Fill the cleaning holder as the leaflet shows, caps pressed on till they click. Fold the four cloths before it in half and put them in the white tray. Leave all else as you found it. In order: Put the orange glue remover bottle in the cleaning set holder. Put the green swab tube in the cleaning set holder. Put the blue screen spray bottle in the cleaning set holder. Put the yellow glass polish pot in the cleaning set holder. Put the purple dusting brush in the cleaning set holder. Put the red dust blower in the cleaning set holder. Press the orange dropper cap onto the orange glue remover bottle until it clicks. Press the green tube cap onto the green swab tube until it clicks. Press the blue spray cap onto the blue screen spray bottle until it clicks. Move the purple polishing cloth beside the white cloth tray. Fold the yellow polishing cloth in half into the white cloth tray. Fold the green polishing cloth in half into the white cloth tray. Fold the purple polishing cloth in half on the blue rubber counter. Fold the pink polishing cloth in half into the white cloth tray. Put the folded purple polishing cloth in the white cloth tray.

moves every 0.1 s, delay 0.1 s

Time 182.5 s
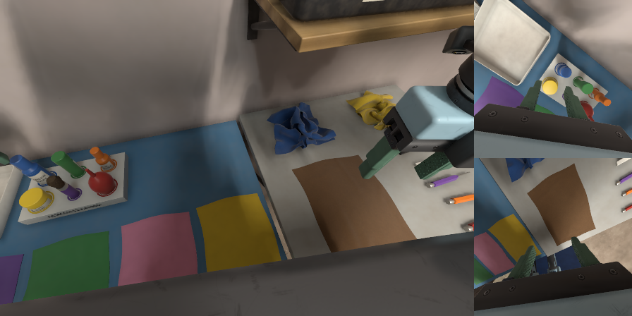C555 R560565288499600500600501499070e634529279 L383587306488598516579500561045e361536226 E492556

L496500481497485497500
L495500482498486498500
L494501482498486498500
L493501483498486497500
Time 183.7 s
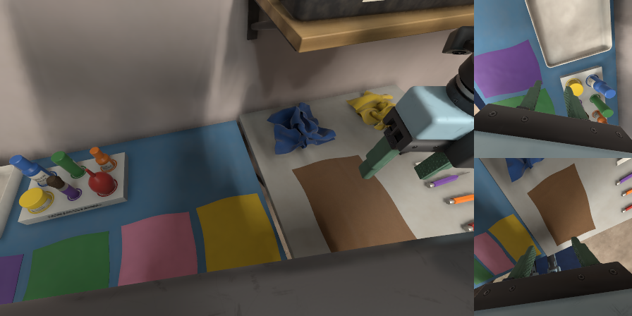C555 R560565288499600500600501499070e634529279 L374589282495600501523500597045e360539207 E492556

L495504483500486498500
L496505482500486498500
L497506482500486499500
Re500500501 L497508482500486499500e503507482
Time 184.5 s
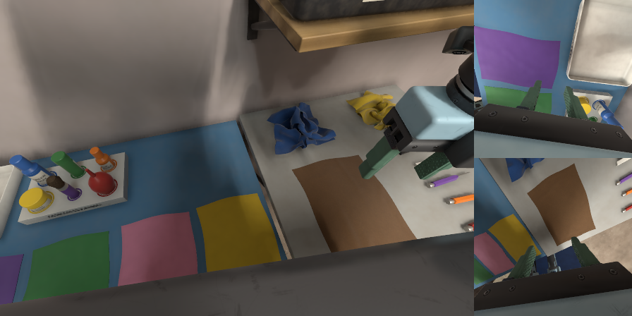C555 R560565288499600500600501499070e634529279 L371595267499600500482500598045e363543191 E492556

L499506492500494499500
L499504495500497499500
L500501498500499500500
hold
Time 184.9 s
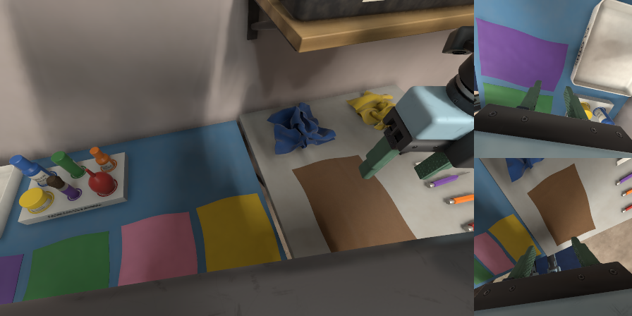C555 R560565288499600500600501499070e634529279 L371597264501600500474500597045e364544187 E492556

L500500500
hold
B499500500
B491500500
B476500500
B460499500
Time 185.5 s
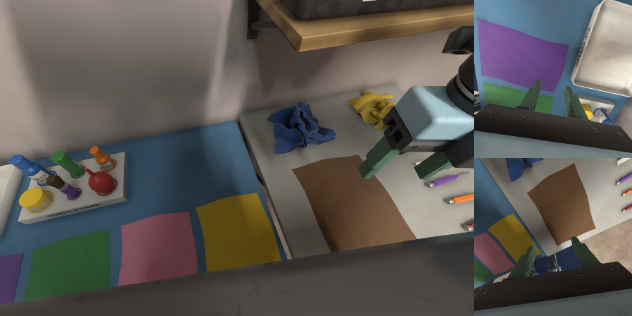C555 R560565288499600500600501499070e634529277 L371597264500600500474500597045e364544186 E492556

B452498500
B452498500
B461499500
B476499500
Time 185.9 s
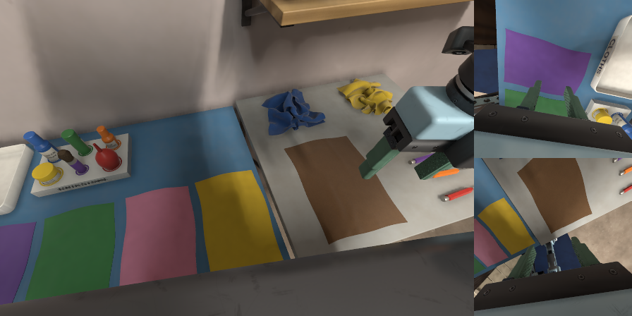C555 R560565288499600501600501499070e634529280 L371597264500600500474500597045e364544188 E492556

hold
hold
hold
hold
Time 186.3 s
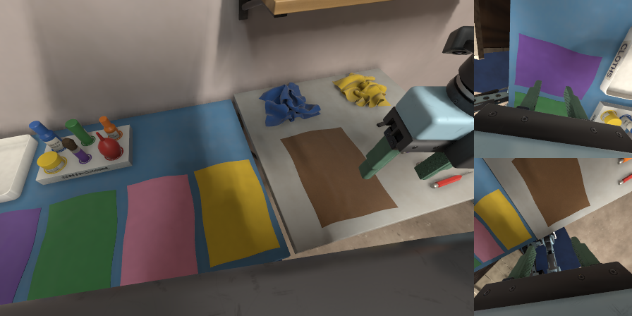C555 R560565288499600501600501499070e634529279 L371597264500600500474500597045e364544187 E492556

hold
hold
hold
hold
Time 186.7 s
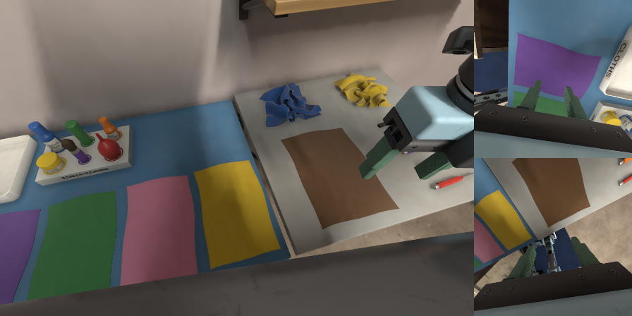C555 R560565288499600500600501499070e634529279 L371597264500600500474500597045e364544187 E492556

E513499
E541497
E575493
E605490
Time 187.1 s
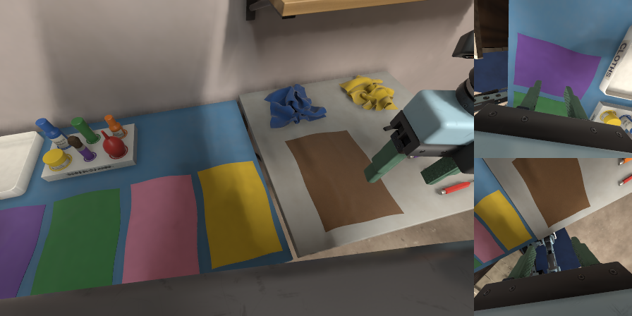C555 R562565285499600500600501494070e636529272 L373597271500600500480500598045e361544194 E495556

E621489
E620489
E601491
E568494
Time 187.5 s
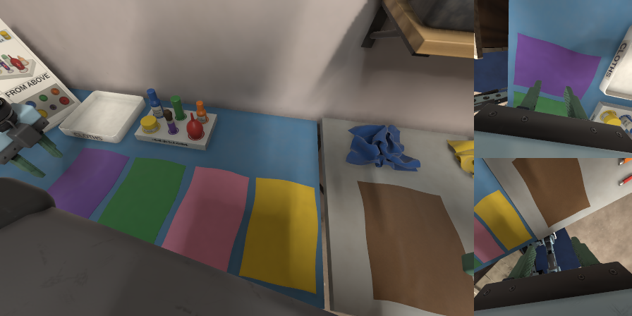C552 R579566252500600501586501449070e639530206 L404598326500600500527500596045e359545264 E522553

hold
hold
hold
hold
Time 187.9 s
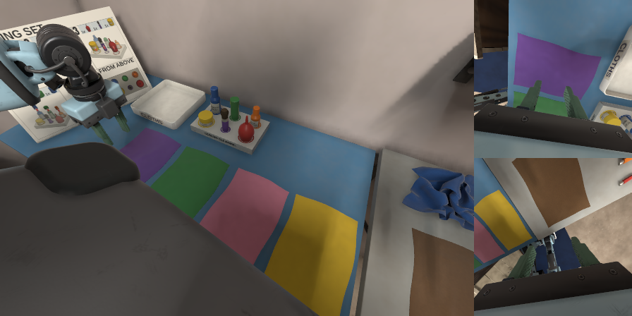C551 R582566234500600501572501430070e629530175 L429598347500600500548500588045e370545296 E536552

hold
hold
L500503500500500500503
L501508500500500500507
L502514500500501500500
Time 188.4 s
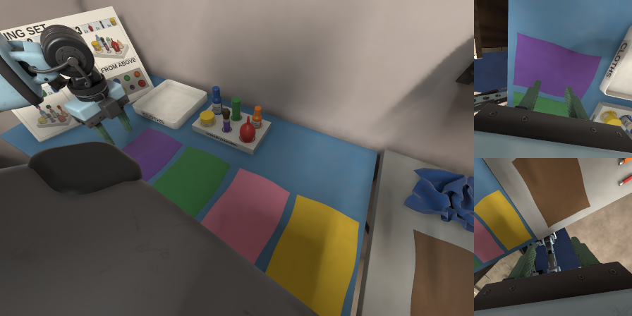C551 R582566233500600501571501430070e629530175 L429599347500600500549500587052e370545296 E536552

L503520501500501500505
L503525501500501500500
L503529501500501500503
L503528500500501500500
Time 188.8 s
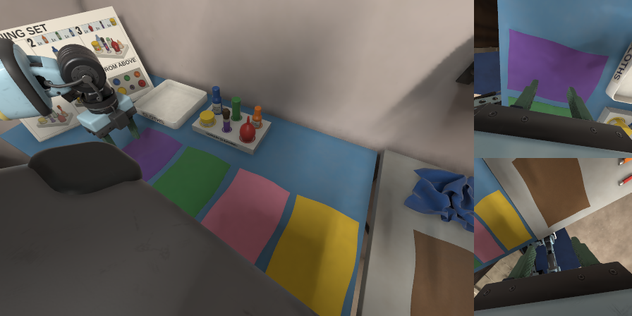C551 R582566233500600501571501430070e629530175 L430609347500600500550500587060e371544298 E536552

L502525500
L501522500
L500519500
L500516500
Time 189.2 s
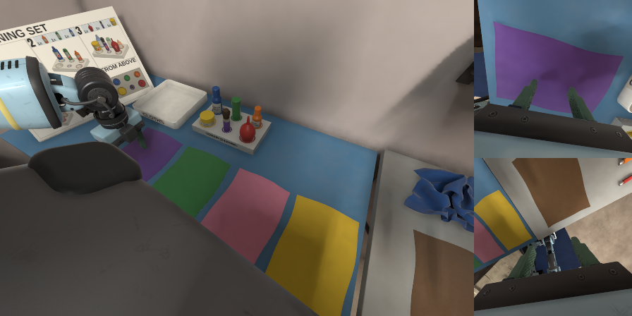C551 R582566233500600501571501430070e629530175 L431619347500600499550501586060e373544301 E536552

L500512500501501500500
L500509500
L501506500
L500504500
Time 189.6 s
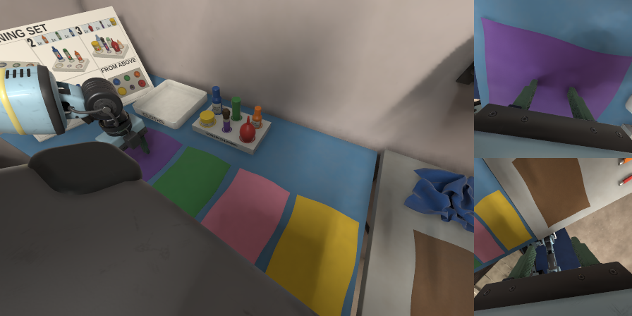C551 R582566233500600501571501430070e629530175 L431624347500600500551500586060e374544302 E536552

L500502500
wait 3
L500501500
L500502500499500500490
L500502500499500500490
L499502500500500500490
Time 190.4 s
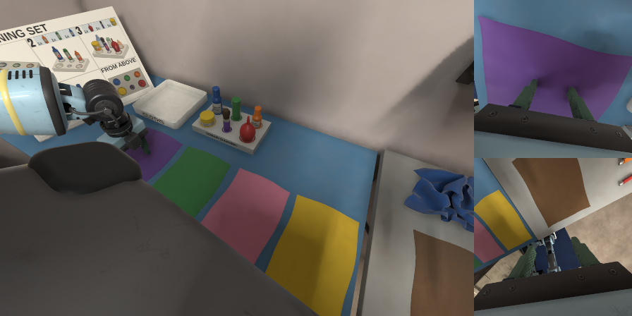C551 R582566233500600501571501430070e629530175 L431625347500600500551500586060e374544303 E536552

L499502499500500500503
hold
L499502499499500501490
L499502500499500501490
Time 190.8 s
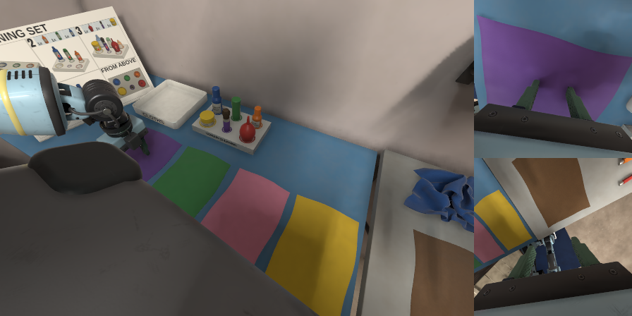C551 R582566233500600501571501430070e629530175 L431625348501600501551499586053e374544303 E536552

L499502500499500500496
L499502499500499500504
hold
hold
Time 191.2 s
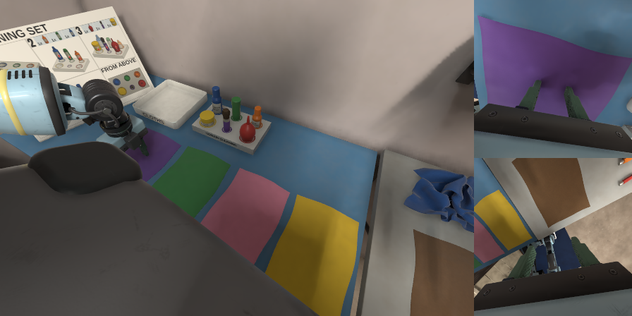C551 R582566233500600501571501430070e629530175 L431625347501600500551499586047e374544303 E536552

L500502500499500501490
L500502500499500501490
hold
L499502499500500500503
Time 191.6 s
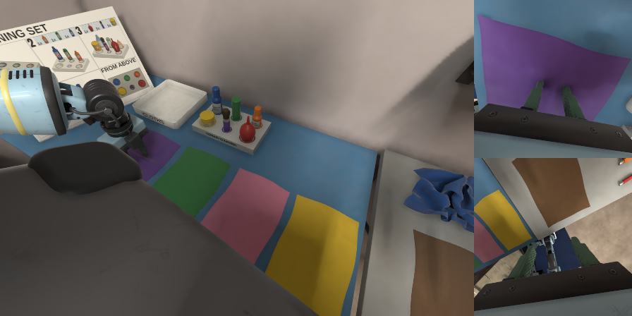C551 R582566233500600501571501430070e629530175 L432625348500600500551500586037e374544303 E536552

L499502499500500500494
L499502500499500500490
hold
L499502500500500501503
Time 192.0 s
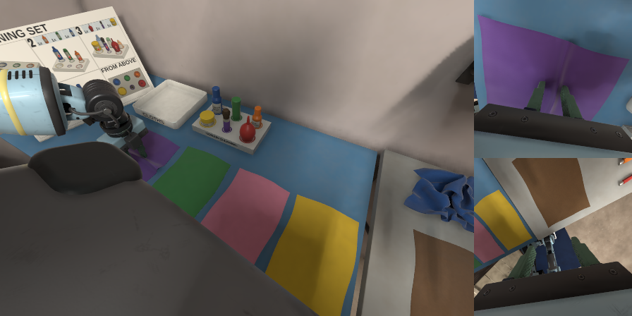C551 R582566233500600501571501430070e629530175 L432625348500600501551499586031e374544303 E536552

Le500503498
L500502500500500500490
L500502500499500500490
hold
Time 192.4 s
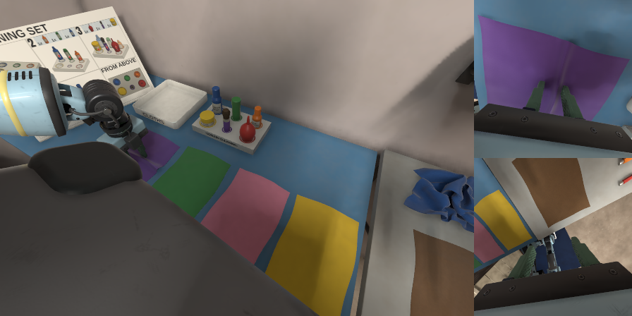C551 R582566233500600501571501430070e629530175 L431625347500600501551499586032e374544302 E536552

L499502500500500500503
L499502500500500500495
L499502500500500501490
hold
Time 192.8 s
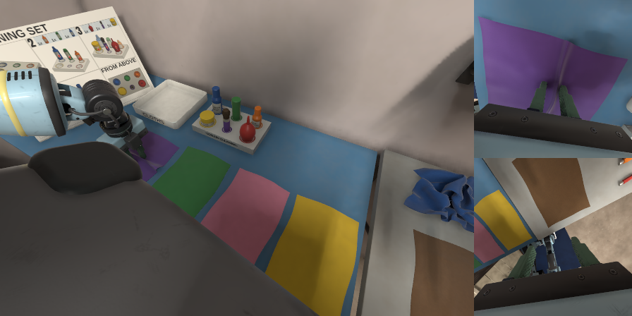C551 R582566233500600501571501430070e629530175 L431625348501600500551499586025e374544302 E536552

L499502500499500500503
L499502500499500500495
hold
hold
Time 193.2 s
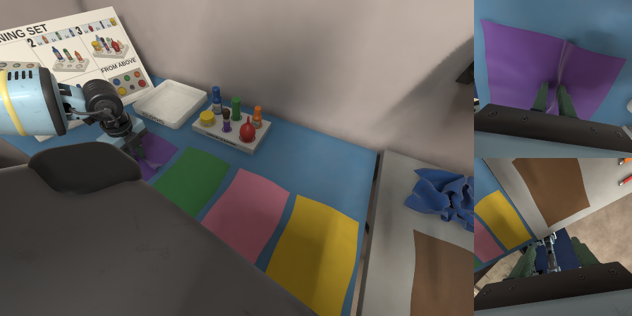C551 R582566233500600501571501430070e629530175 L431625348500600500551500586014e374544303 E536552

hold
L499502499500500500495
hold
L499502499499500501503
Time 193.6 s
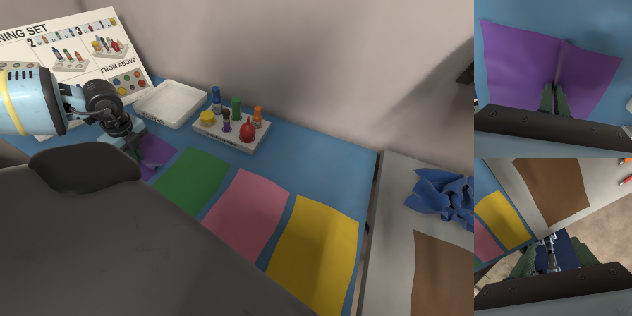C551 R582566233500600501571501430070e629530175 L431625348501600500551499586005e374544302 E536552

L499502499499500501495
hold
hold
hold
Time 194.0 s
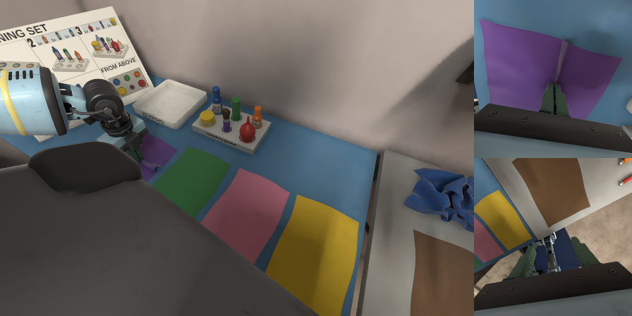C551 R582566233500600501571501430070e629530175 L431625348500600500551500586002e374544303 E536552

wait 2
L499500499
L499498499
L500495500
L500492500
L500488500
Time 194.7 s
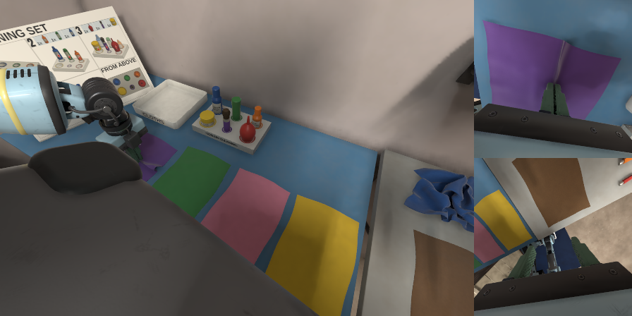C551 R582566233500600501571501430070e629530175 L431624347500600500551500586002e374544302 E536552

L500486500
L501485500
L500485500
L500484500
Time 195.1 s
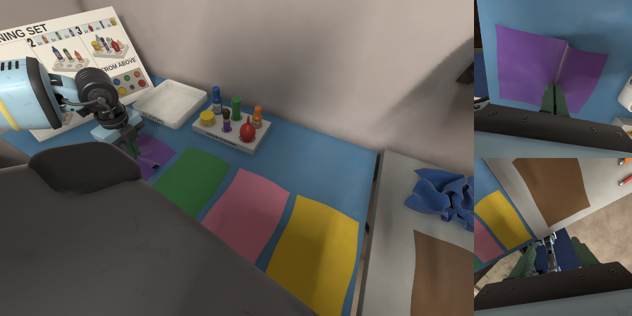C551 R582566233500600501571501430070e629530175 L431618347500600500551500586002e373544301 E536552

L500485500
L500487500
L500490500
L500494500
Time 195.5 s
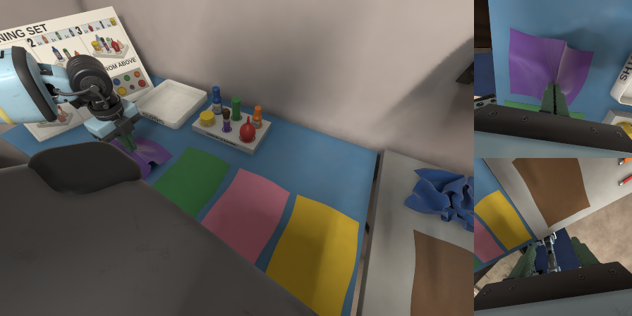C551 R582566233500600501571501430070e629530175 L431612347500600500551500586002e372544299 E536552

L501496500
hold
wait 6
L500499500
L500497500
